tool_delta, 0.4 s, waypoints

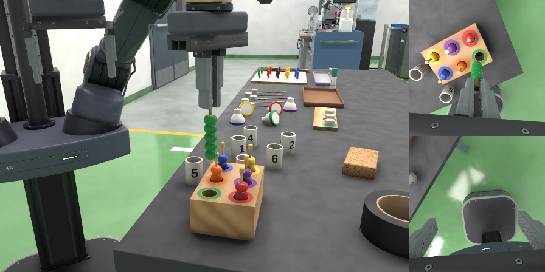R -223 87 589, 0 100 0, -90 0 -44, 110. L 6 113 484, 0 100 1, -72 0 -69, 7. Camera 324, 0 33 94, 100 1 0

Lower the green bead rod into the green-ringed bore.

R499500500500500500500 L503506538499501501493
